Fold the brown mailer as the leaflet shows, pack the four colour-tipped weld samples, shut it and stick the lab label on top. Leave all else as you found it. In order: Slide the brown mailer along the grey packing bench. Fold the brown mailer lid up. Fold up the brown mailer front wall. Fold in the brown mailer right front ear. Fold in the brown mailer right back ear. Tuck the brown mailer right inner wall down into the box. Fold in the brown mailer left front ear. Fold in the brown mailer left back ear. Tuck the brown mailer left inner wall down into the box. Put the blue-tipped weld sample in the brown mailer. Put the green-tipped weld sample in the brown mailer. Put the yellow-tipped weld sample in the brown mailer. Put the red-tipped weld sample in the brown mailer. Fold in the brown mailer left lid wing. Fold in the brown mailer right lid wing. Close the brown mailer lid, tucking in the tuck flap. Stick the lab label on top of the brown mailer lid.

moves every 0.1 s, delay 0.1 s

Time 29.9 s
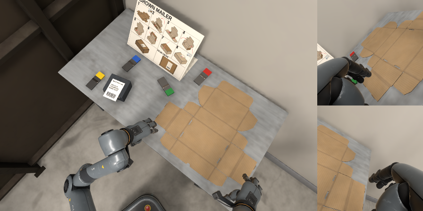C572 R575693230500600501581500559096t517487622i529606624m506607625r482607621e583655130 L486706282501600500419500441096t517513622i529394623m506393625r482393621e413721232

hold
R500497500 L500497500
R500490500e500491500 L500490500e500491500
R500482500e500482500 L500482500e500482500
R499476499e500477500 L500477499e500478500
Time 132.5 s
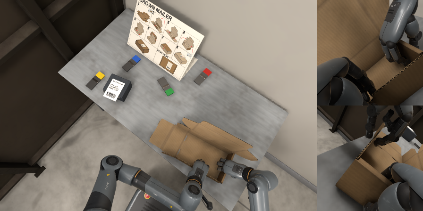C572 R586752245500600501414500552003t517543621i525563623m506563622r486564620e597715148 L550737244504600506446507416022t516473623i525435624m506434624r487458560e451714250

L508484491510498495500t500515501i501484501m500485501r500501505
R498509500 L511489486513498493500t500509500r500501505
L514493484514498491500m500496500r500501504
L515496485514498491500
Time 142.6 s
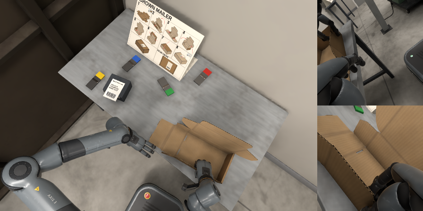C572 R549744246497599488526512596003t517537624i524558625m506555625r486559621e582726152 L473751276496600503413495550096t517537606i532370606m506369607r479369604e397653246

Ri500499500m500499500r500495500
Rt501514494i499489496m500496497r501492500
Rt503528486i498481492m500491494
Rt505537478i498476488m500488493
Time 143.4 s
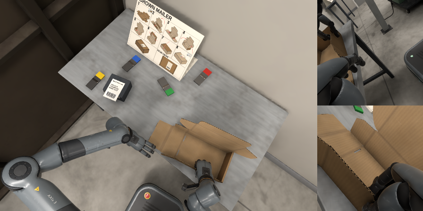C572 R549745246497599489526511596000t517541623i524556624m506552624r487550621e582726151 L473751276496600503413495550096t517537606i532370606m506369607r479369604e397653246

R500508500
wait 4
L501500501
hold
hold
R500508499498498501500
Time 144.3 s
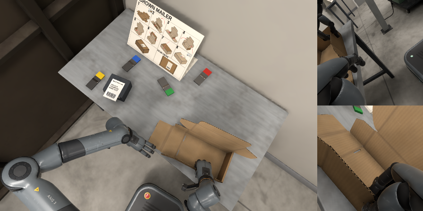C572 R549745246497599490526511596000t517541623i524556624m506552624r487549621e582726151 L473751276496600503413495550096t517537606i532370606m506369607r479369604e397653246

R500508499498497501500 L501501498
R499508499498497500500 L502504482500499500500
R499508499499497500500 L505508466500497500500
L512508465500497500500
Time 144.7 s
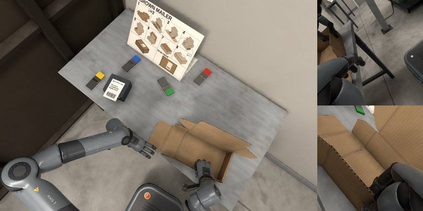C572 R549745246498599489523511597000t517541623i524556624m506552624r487549621e583726151 L474752270496600502413495548096t517537606i532370606m506369607r479369604e396652244

L519505474500498500500e502500503
R499508499498499500500 L524502486
L526500497
L524501508
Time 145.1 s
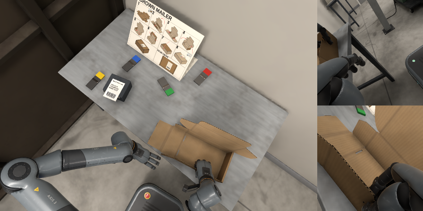C572 R549745246498599490522511597000t517541623i524556625m506552624r487549621e583725151 L482754261495600502411495546096t517537606i532370606m506369607r479369604e398654247

Rt506535480i498477488m500490495 L521500520
L520500525
L520500526
L521500525
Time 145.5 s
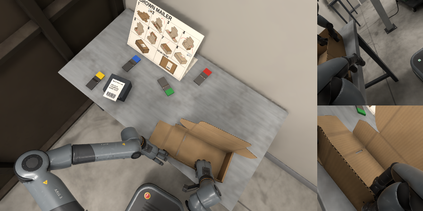C572 R549745246498599490522511597000t517541623i524556624m506552624r487549621e583725151 L491754268495600502412495546096t517537606i532370606m506369607r480370604e404660254

L521500525
L522500521
L522500518
L522500514r500499499
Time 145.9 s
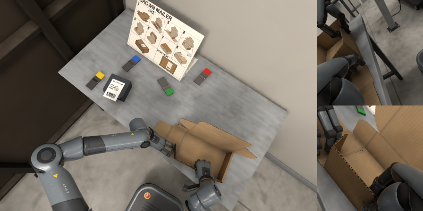C572 R549745246498599489522511597000t517541623i524556624m506552624r487549621e583725151 L501754278495600502412495547096t517537606i532370606m506369607r480370604e411666259

L522500510r500498499
L522500506r500499500
L522500502e517503509
L521500496
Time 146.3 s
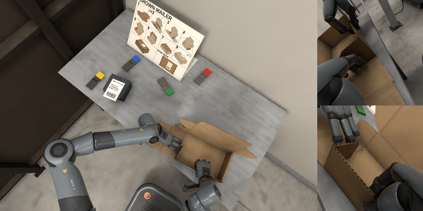C572 R549745246498599489522511597000t517541623i524556624m506552624r487549621e583725151 L510754281495600502412495546096t517537606i532370606m506370608r479368604e419669263

L520500490m500499500r500501500
L517501485
L512501483
L506500489i500498499
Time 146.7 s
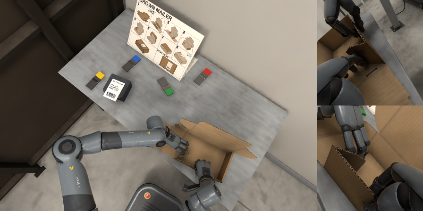C572 R549745246498599489522511597000t517541623i524556624m506552624r487549621e583725151 L518754276495600502412495546096t517537606i532371607m506368607r480369604e422671264

hold
hold
hold
L486501509
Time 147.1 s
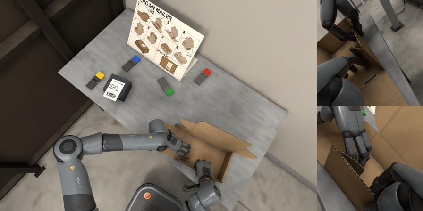C572 R549745246498599489522511597000t517541623i524556624m506552624r487549621e583725151 L519754274495600502411495546096t517537606i532370606m506368607r480369604e422670264

L471501518
L461501524
L458501525
L457500525500499500500i500501500
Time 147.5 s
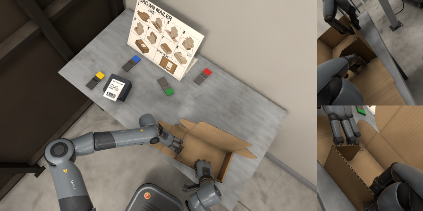C572 R549745246498599489522511597000t517541623i524556624m506552624r487549621e583725151 L504754283496600503412495546096t517537606i532369606m506368607r480369604e414668261

L460500526500497501500e485490491
L471501527499493501500e492493495
L484501529499488500500e498496499
L498501533500486500500
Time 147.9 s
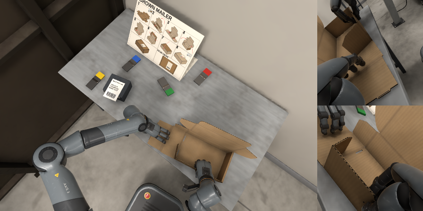C572 R549745246498599489522511597000t517541623i524556624m506552624r487549621e583725151 L491754295496600502407495537096t517537606i532370606m506368608r480369604e410665258

L510500538500485500500
L519500542500486501500
L524500543500487501500
L527500534501490500500
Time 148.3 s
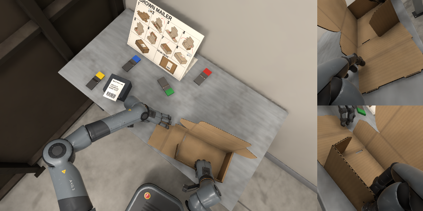C572 R549745246498599489522511597000t517541623i524556624m506552624r487549621e583726151 L498754312495600500402495517096t517537606i532370606m506368607r480369604e419670263

L527501520501493500500
L528500504501496500500
L527500491e510498504
L520500482501503500500e504496502
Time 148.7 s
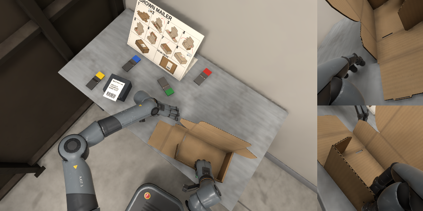C572 R549745246498599489522511597000t517541623i524556624m506552624r487549621e583726151 L510754315494600500401494510096t517537606i532370606m506368608r480369604e427672266

L512501477500507500500e498497499
L502501474500511500500e494499498
Rt505534481i498476488m500491495 L497501472500514499500e491498497
L498501472500516499500
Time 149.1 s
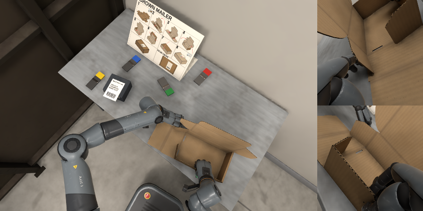C572 R549745246498599489522511597000t517541623i524556624m506552624r487549621e583725151 L512754304495600502403495524096t517537606i532371606m506368607r480369604e424671265

L502501473500516500500
L505501475499513501500i500499500
L507500477499510501500
L509500478499507500500
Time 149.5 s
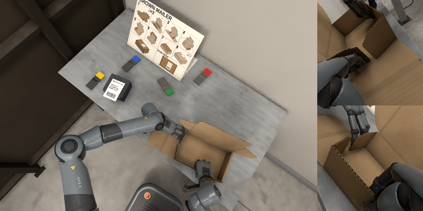C572 R549745246498599489522511597000t517541623i524556624m506552624r487549621e583725151 L513754293495600502410495543096t517537606i532370606m506369608r480369604e424671265

L511501478500504500500
L514501480
Rt506536479i498479490m500490495 L517501480r500497499
L519501483r500497498
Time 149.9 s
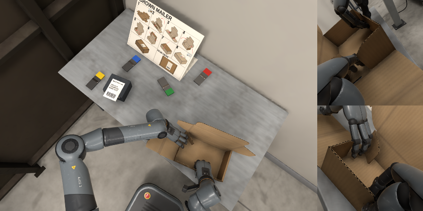C572 R549745245498599489522511597000t517540623i524555624m506551624r487549621e583725151 L518754284495600502411495545096t517537606i532370606m506369608r480370605e425671265

Rr500495498 L518502485r500497499e510500504
L511502490r500498499
L501501499
L485501509
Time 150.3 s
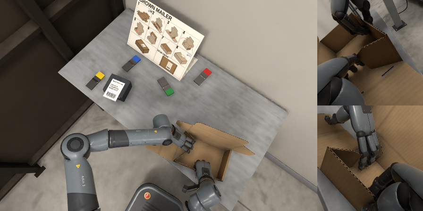C572 R549745245497599489521511597000t517540623i524555624m506551624r487548621e583726151 L523754280495600502411494545096t517537606i532370606m506369608r479368604e428671266

L471501518
L461501522r500501500
L457500523i500501500
L456498525r500501500
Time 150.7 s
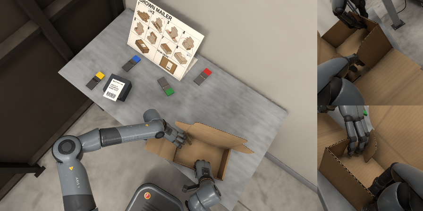C572 R549745246498599489521511597000t517540623i524554624m506552624r487548621e583726151 L508753288495600502411495546096t517537606i532370606m506369608r479369604e419669263

L455497527500500499500e482490491
L455498523499496498500i500499500e479489488
L454499518498492496500e478490486
L454501512498489494500
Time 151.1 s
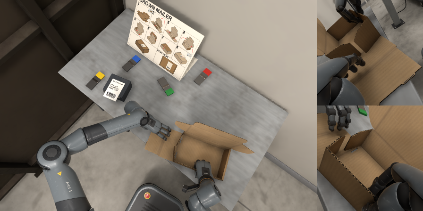C572 R549745246498599489521511597000t517540623i524554624m506552624r487548621e583725151 L489752298499600501409499540096t517537606i532370606m506369608r479369604e410665258

L454501509498486493500
L454502506497484492500
L458501505497485492500
L474501504498491495500
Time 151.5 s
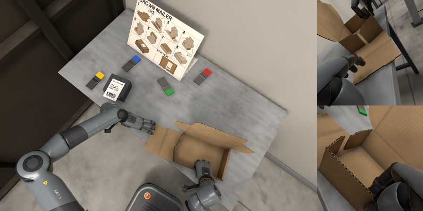C572 R549745246498599489521511597000t517540623i524554624m506552624r487548621e583725151 L470752301511599499402511519096t517537606i532370606m506369608r479369604e399660249

hold
hold
L501501501
hold
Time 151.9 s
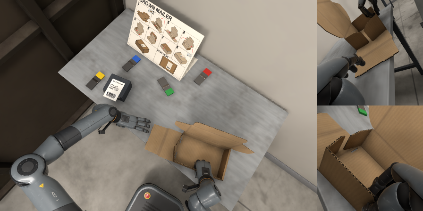C572 R549745246498599489521511597000t517540623i524554624m506552624r487548621e583725151 L468752301512599498402512517096t517537606i532370606m506369608r479369604e399660248

Lt514491506i500498499m500499500
Lt549458510i501495496m500496501r500497500
Lt565420495i501491493m500486498r499494498
Lt543393471i501490492m500482494r499490495
Lt497401459m500486494r499491494
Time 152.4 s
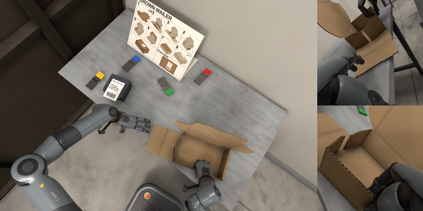C572 R549745246498599489521511597000t517540623i524554624m506552624r487548621e583725151 L468752301512599498402512517096t579480611i533362601m506357607r479364602e399660249

Lt475438471
Lm500498499
Lt487492498r500499500
R501506499499501500500 L500501500t492496499
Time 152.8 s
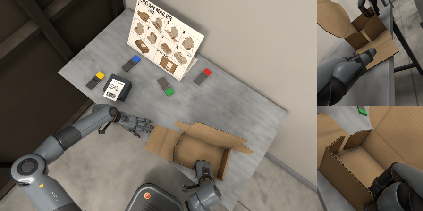C572 R549745246498599489521511597000t517540623i524554624m506552624r487548621e583725151 L468752301512599498402512517031t564400575i533357597m506347601r478357597e399660249

R502503499499505501500 L499506499499499498500
R502498498500509502500 L497510498499499496500
R504494497501508505500 L495512498499499496500
R504490497503504507500 L495511498500499496500
